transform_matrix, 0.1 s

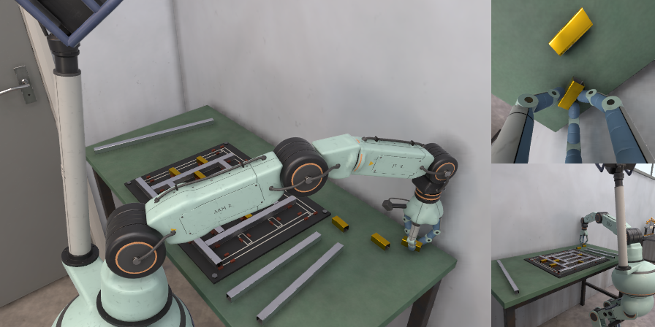R 617 -264 13, 1 0 -100, 97 26 1, 19, tips 0 -23 148, 12 9 147, -12 9 147. Base. Camera -239 -674 844, 49 67 -56, 79 -61 -3
matrix: -0.255 0.967 0.009 0.617 0.967 0.255 0.002 -0.264 0.000 0.009 -1.000 0.013; gripper: 0.019; thumb: 0.000 -0.023 0.148; index: 0.012 0.009 0.147; middle: -0.012 0.009 0.147
base: 0.000 0.000 0.000

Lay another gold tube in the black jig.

matrix: -0.255 0.967 0.009 0.616 0.967 0.255 0.002 -0.264 0.000 0.009 -1.000 0.023; gripper: 0.003; thumb: 0.000 -0.012 0.144; index: 0.010 0.002 0.144; middle: -0.009 0.001 0.144
